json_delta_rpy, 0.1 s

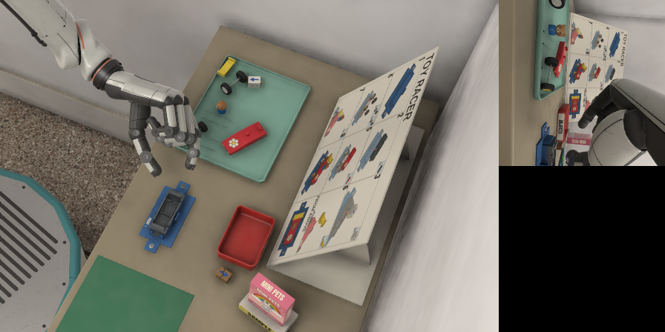R 378 -437 78, -50 -71 -50, 72 -66 22, 26, tips 21 33 176, 22 100 178, 9 62 105, -14 57 94, -31 56 84. Camera -96 -945 1328, 40 28 -88, 64 -77 5

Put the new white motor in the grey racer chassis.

{"arm": {"position": {"x": 19.9, "y": 2.1, "z": 1.9}, "rotation": {"roll": 0.7, "pitch": -0.7, "yaw": 6.1}}}
